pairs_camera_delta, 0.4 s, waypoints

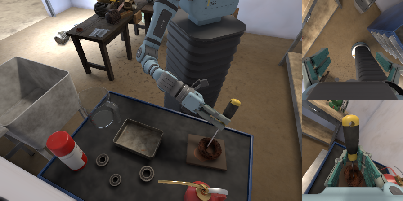R 243 69 573, 81 59 -8, -29 28 -92, 26. L 680 -180 516, 3 66 75, -93 29 -22, 120. Camera 603, -3 -66 -75

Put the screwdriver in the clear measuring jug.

R: position x=-2 y=-5 z=-9 rotation rx=+2.3 ry=+7.6 rz=-0.8 grip=-26 | L: position x=+0 y=+0 z=+0
